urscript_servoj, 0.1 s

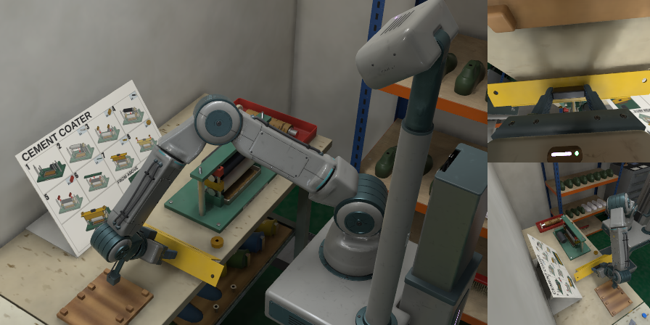R joints -24 53 31 93 -52 87 -15, 466 239 45, 4 -70 -71, 100 6 0, 59. Torso joints 484. Base. Camera -352 1030 1208, 46 -64 -62, -81 -59 1
servoj([-0.4187, 0.9335, 0.5378, 1.6174, -0.9033, 1.5122, -0.2636])
rq_move(117)
set_torso([0.484])
set_base([0.000, 0.000, 0.0000])

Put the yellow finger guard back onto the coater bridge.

servoj([-0.4090, 0.8473, 0.5556, 1.6213, -0.8655, 1.5706, -0.3114])
rq_move(138)
set_base([0.000, 0.000, 0.0001])
